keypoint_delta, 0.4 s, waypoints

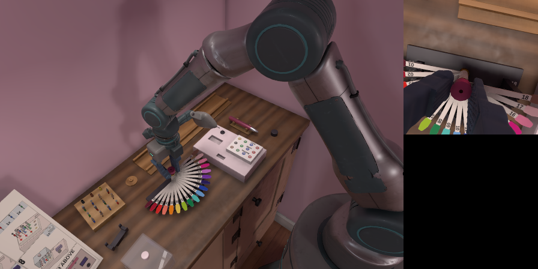R -128 690 509, 0 100 1, 72 0 70, 23. Camera 768, -4 73 69, 100 6 0

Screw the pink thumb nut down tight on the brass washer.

R503500495511500524489501472
